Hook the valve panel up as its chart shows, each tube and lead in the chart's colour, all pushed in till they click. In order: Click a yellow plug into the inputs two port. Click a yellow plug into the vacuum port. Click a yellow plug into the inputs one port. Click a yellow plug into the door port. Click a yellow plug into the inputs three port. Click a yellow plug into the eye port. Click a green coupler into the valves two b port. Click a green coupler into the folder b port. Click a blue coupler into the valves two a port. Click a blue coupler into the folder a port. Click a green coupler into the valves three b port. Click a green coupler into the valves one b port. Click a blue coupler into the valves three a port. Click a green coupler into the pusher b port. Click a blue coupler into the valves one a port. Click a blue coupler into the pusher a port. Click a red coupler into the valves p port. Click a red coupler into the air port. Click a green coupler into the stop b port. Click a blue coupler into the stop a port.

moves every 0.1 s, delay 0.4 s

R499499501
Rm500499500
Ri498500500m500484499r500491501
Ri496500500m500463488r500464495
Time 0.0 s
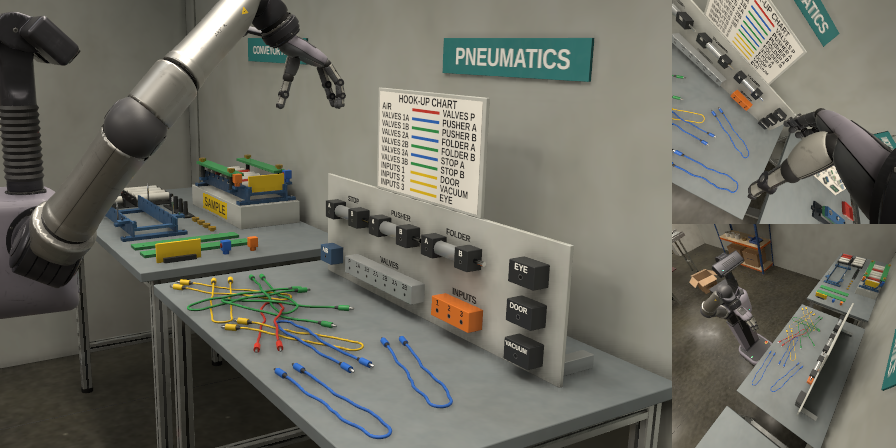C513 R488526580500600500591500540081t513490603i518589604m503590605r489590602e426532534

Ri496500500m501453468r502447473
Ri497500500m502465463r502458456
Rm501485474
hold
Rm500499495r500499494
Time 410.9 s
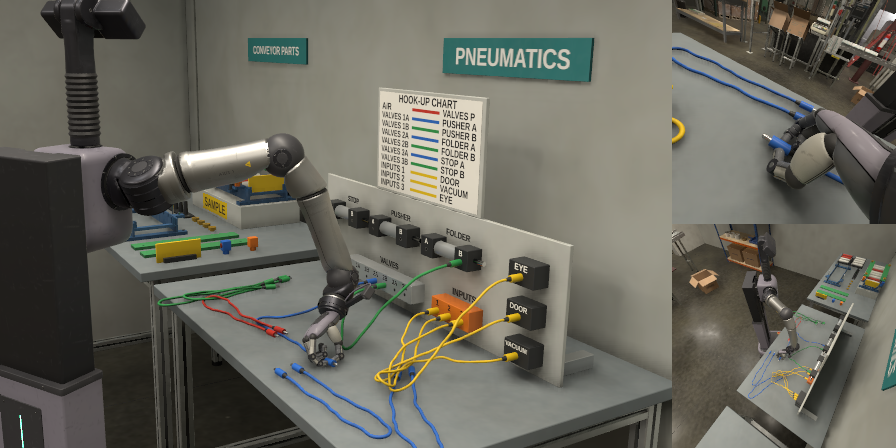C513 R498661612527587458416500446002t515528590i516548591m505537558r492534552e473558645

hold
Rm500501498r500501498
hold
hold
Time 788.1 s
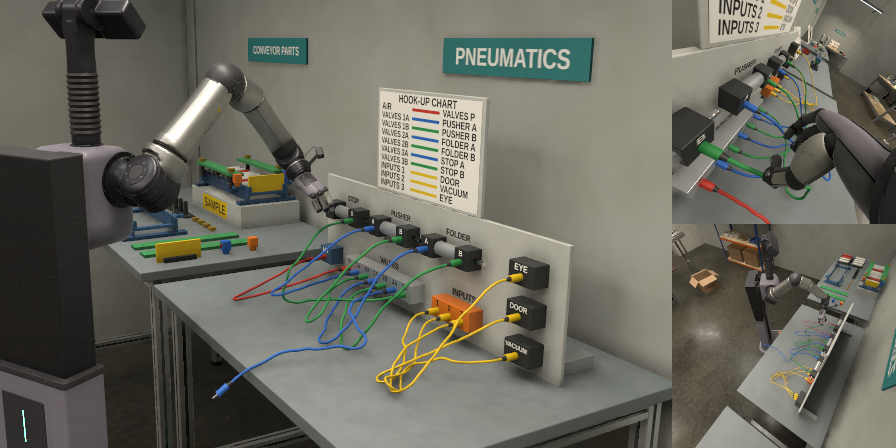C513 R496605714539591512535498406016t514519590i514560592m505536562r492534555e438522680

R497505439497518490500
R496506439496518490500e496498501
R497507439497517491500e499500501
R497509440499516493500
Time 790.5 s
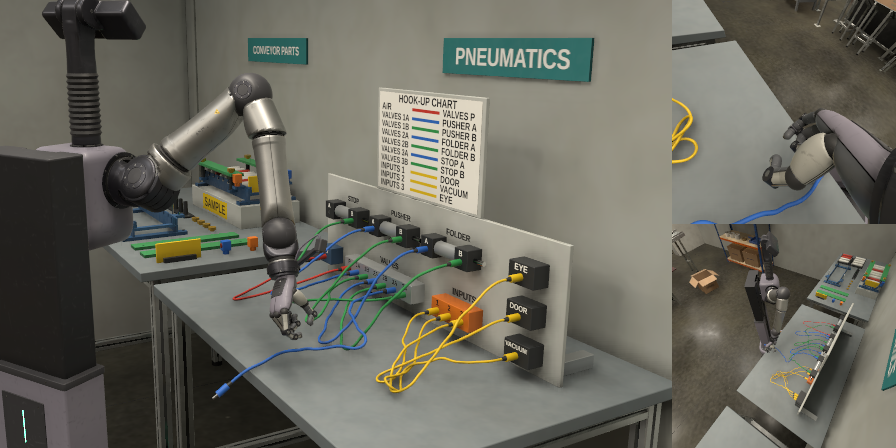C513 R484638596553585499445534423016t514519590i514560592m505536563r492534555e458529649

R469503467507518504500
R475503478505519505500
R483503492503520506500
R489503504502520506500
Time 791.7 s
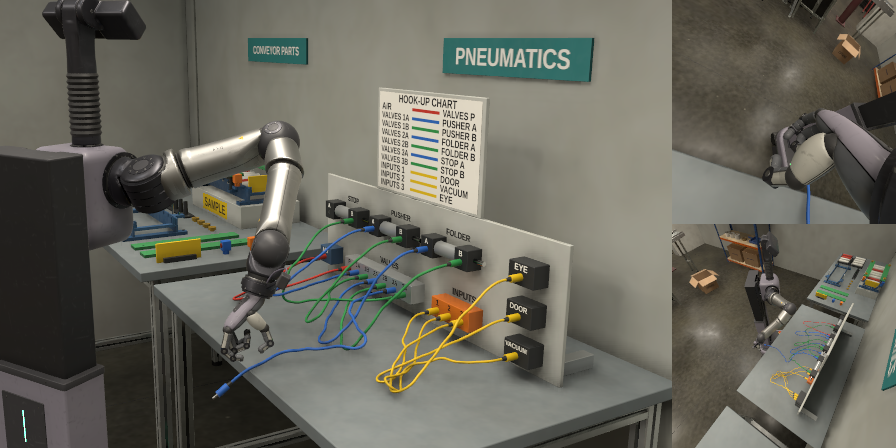C513 R462642579529594484405527487016t514519590i514560592m505536563r492534555e471554654

R495504512505522505500
R495504512505522504500
R494504512505522504500
R495504512506522503500
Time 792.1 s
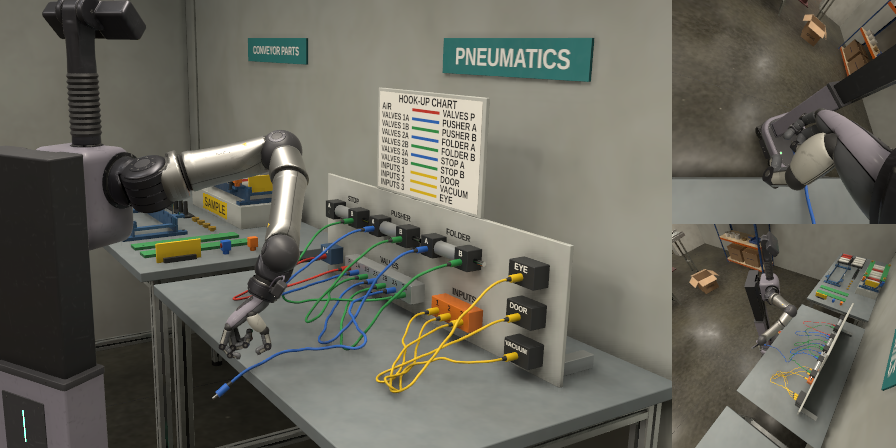C513 R461644583519597483403521510016t514519590i514560592m505536563r492534555e472558654

R494504512506522503500
R495504512507522503500e502509486
R494504512507522503500
R495504511507522502500
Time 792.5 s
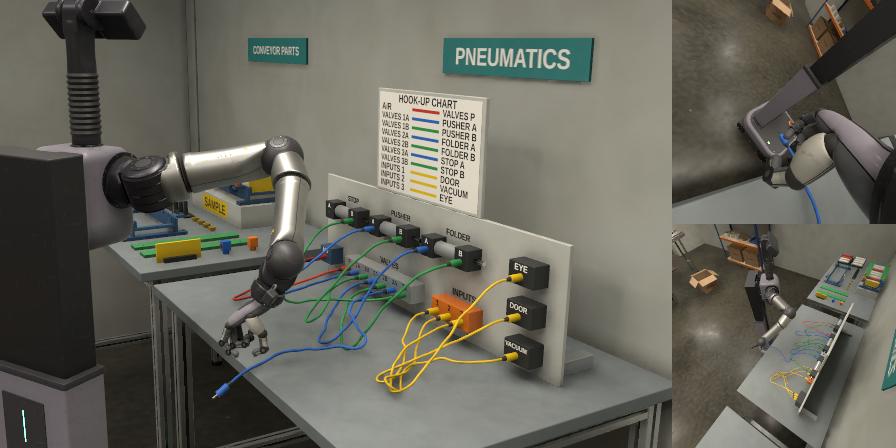C513 R459646587510598485408515536016t514519590i514560592m505536563r492534555e472561651

R494504511507522501500
R495504511507522500500
R494505511507522500500
R495508510506521500500
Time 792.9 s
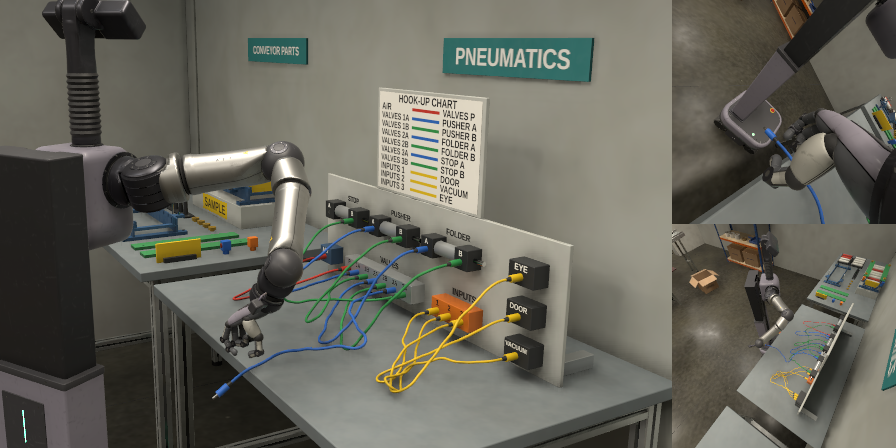C513 R457647591504600491420508560016t514519590i514560592m505536563r492534555e473563646

R496514508505518500500
R497519506503515500500
R497519504502511500500
R498516502501507500500
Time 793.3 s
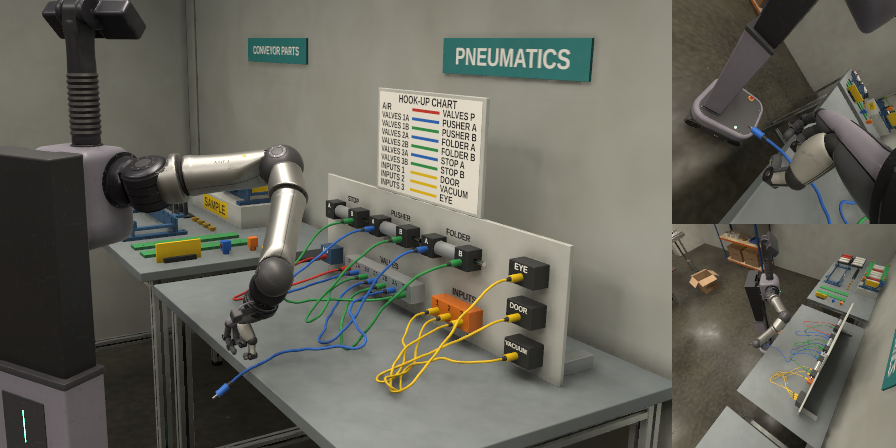C513 R455649595502600498439502579016t514519590i514560592m505536563r492534555e473564640

R499510502
hold
hold
hold
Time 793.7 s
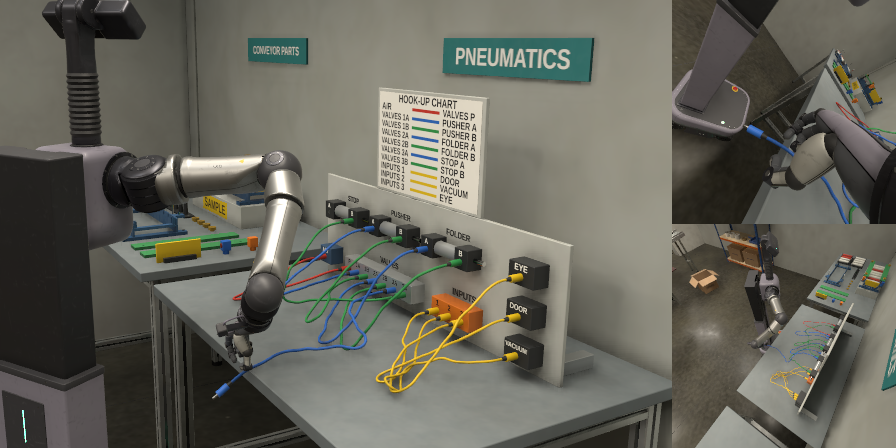C513 R455656596502600501451500587016t514519590i514560592m505536563r492534555e472566634

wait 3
R500499501
hold
hold
R497503502
R492506504
R486512507499499500500
R481516509
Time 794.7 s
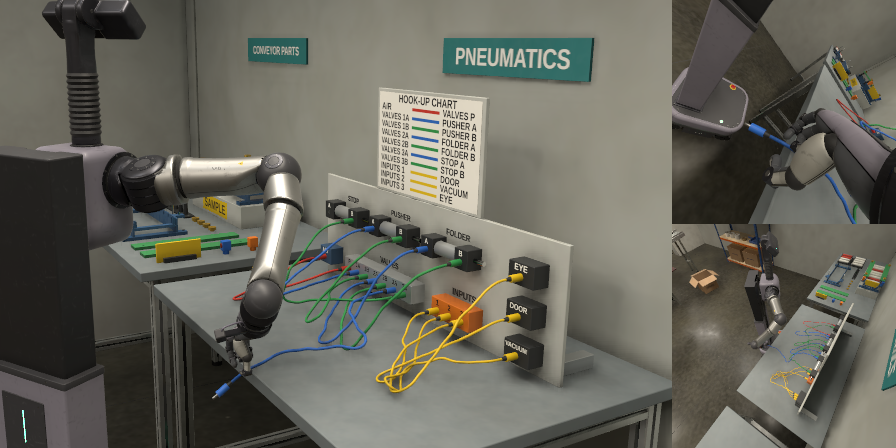C513 R455657597502600502452499588016t514519590i514560592m505536563r492534555e472566633

R481520509499499501500
R484520508499499501500
R491519505
R495517503
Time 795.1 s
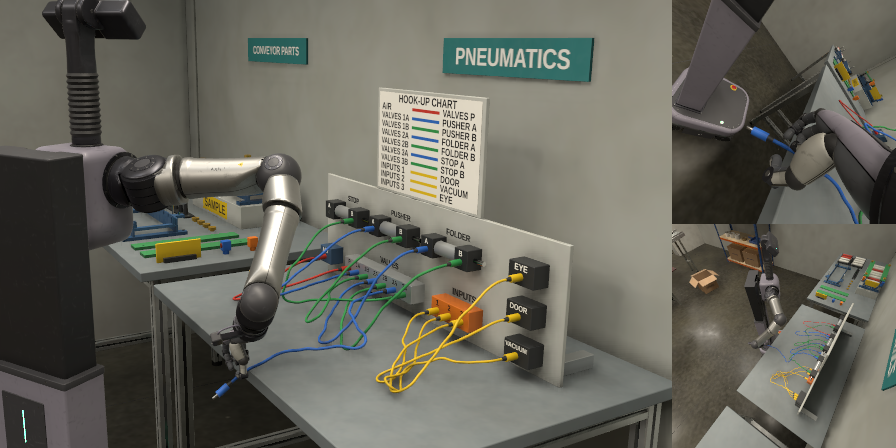C513 R451661598502600501451500587016t514519590i514560592m505536563r492534555e472567633

R498513501
R499509501
hold
hold
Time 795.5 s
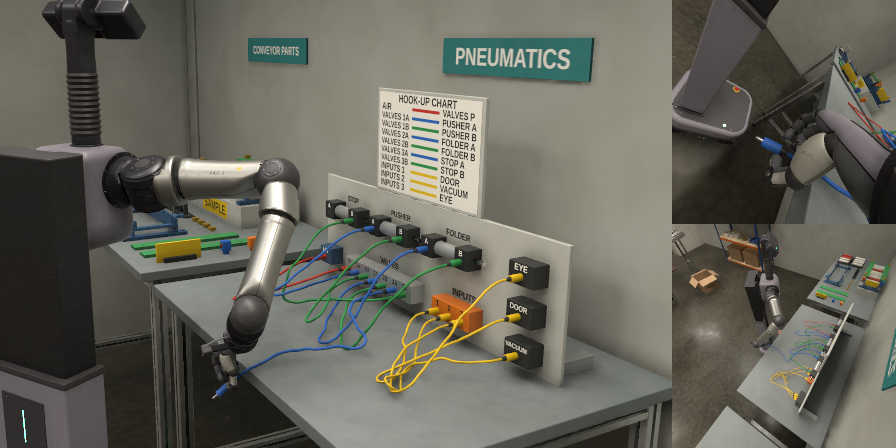C513 R447667600501600500450500587016t514519590i514560592m505536563r492534555e471569629

hold
Rt500504500i500496500
Rt501505500i501495500
Ri501495500
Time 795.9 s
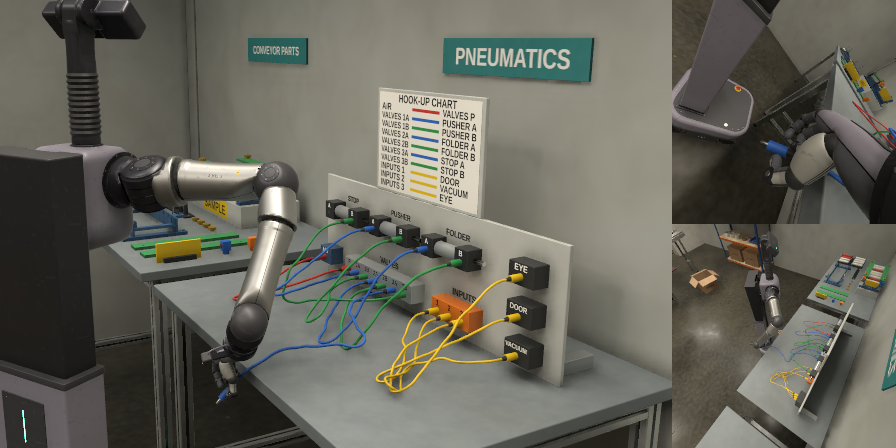C513 R447670600501600500450500587016t514519590i514560592m505536563r492534555e471570628

Ri500495500
Ri500495500
Rt500501500i501495500
Rt500502500i501495500
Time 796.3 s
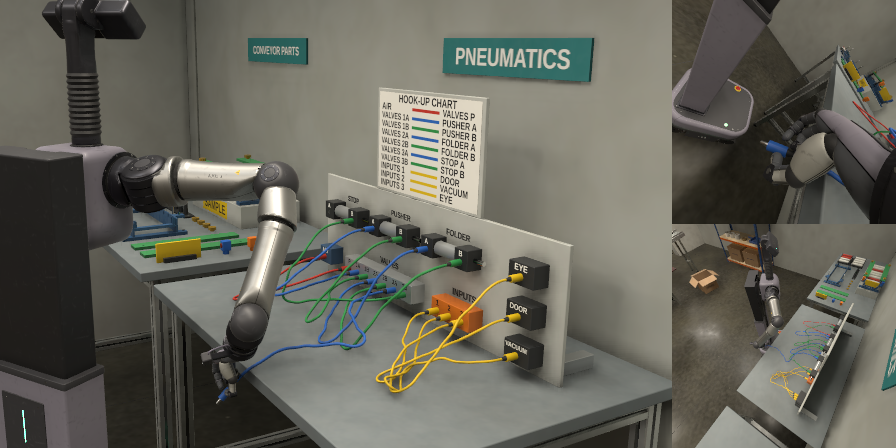C513 R447670600501600500450500587010t515523590i515555592m505536563r492534555e471570628

Rt500503500i501495500
Rt499504500i500495500
Ri500495499
Rt500504500i501495499
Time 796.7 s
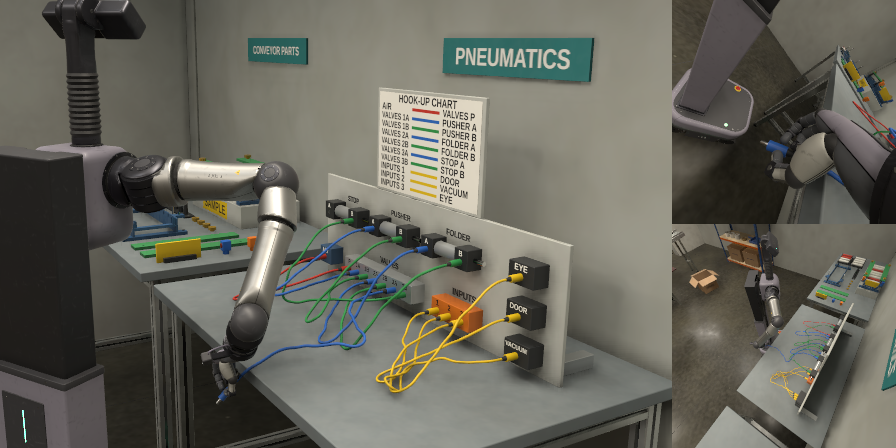C513 R447670600501600500450500587005t515525590i515550592m505536563r492534555e471570628

Rt501504500i501495499
Rt500504500
Rt500504500i499500500
Rt500505500
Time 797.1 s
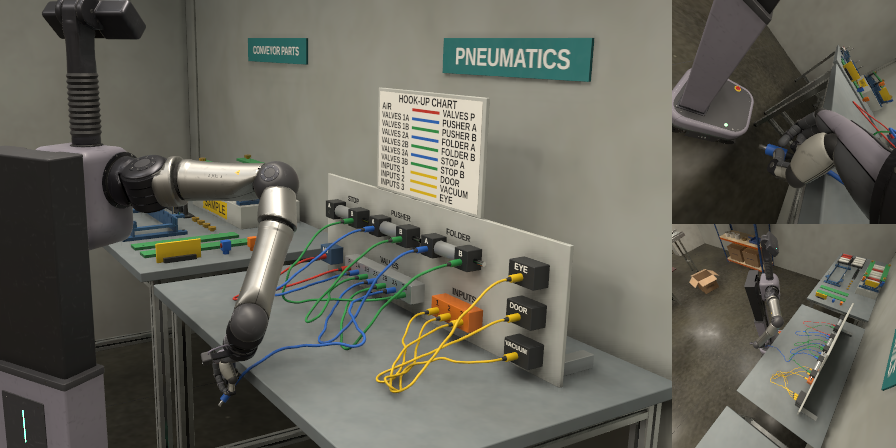C513 R447670600501600500450500587000t514529591i516544592m505536562r492534555e471570628

Rt500503500
Rt502509494i502491494m500500499r500500499
Rt503517487i504483486m500500497r500500497
Rt505522481i506479480
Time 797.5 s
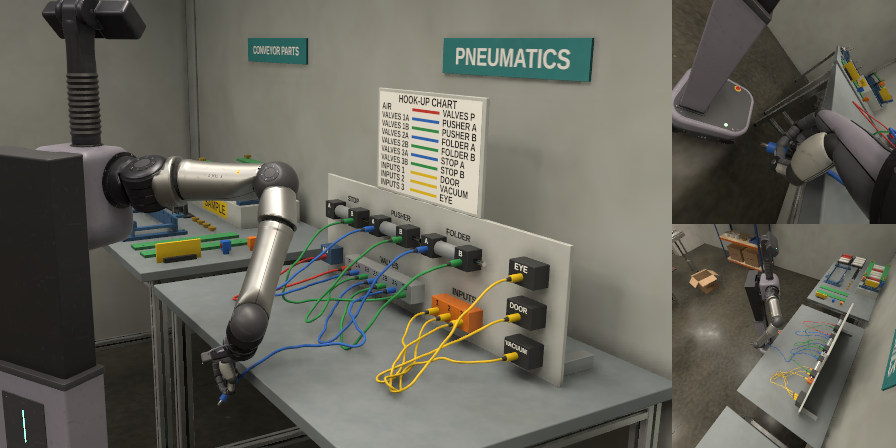C513 R447670600501600500450500587000t514533591i516543592m505536563r492534555e471570628

Ri505480481m500500497
Rm500500497r500500498
Rt504522482r500500498
Rm500500497r500500498
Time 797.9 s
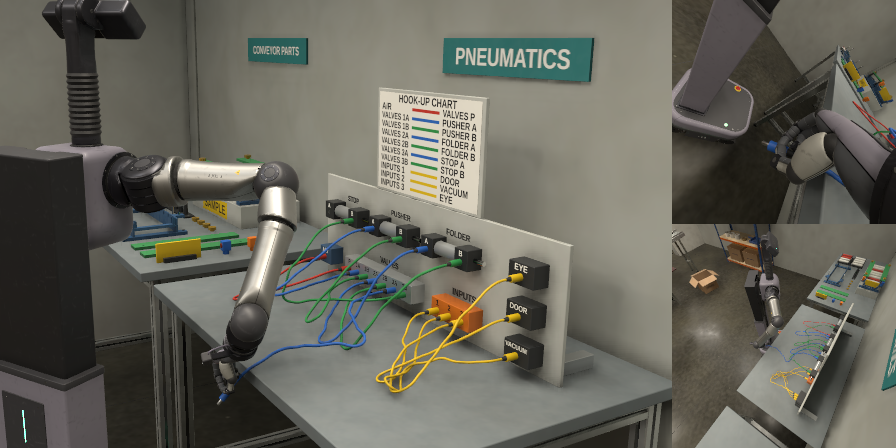C513 R447670600501600500450500587000t515535590i516542591m505537560r492534553e471570628

Rt504521483i505480482r500500498
Rt504520484i505481483
Rt503513491i503489489m500500501r499500500
Rt500498498i499505498m500500502r500500504
Rt500485501i498517500m500500506r500499505
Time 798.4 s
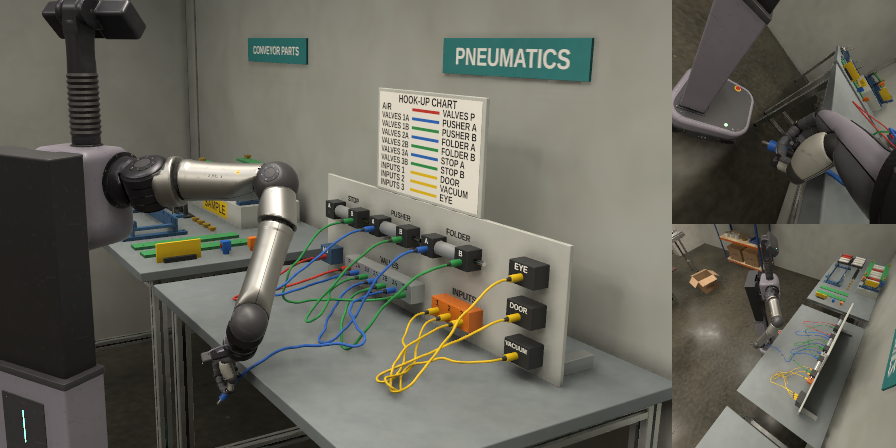C513 R447670600501600500450500587000t514535590i516542591m505537556r492534550e471570628

Rt499483501i497518501r500500505
Rm500500504
Ri499505501
Ri500501500
